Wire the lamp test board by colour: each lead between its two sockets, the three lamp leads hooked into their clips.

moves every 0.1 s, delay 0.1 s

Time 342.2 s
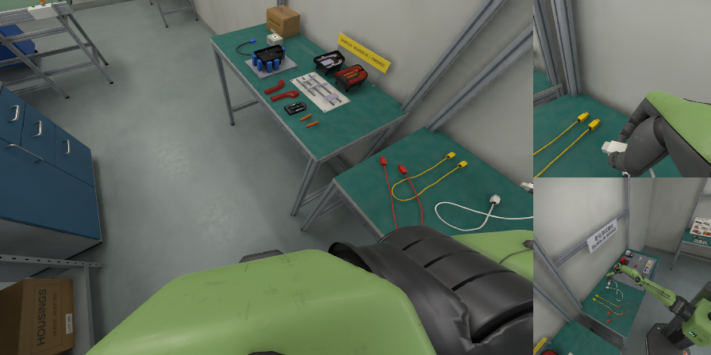C561 R689618300465589530564499577006t517531624i517559626m507545563r490543556e622568255

R479491479495485504500t501519494i502481493
R488495489
hold
Rt501513496i502486495
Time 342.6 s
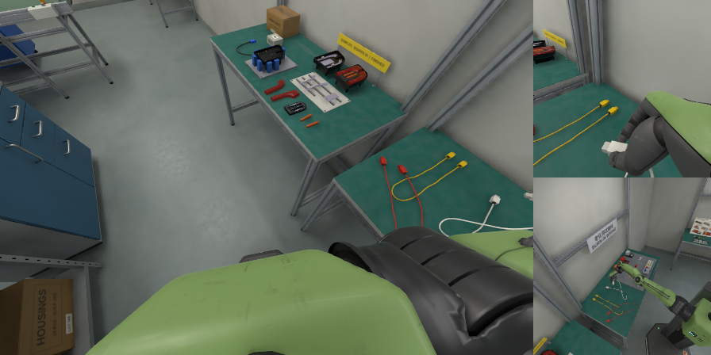C561 R683615294458588521553505585005t517531624i516558626m507545563r490543556e622568255

Rt500508498i501491497
hold
hold
hold
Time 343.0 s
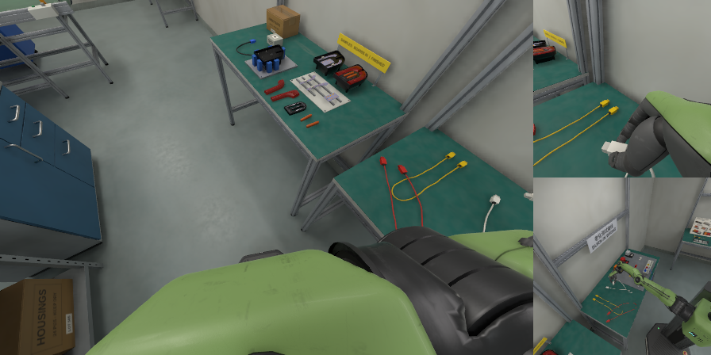C561 R683616294458588521553505585006t517530625i516559626m507545563r490543556e622568255

hold
hold
hold
B496500503
B489500511
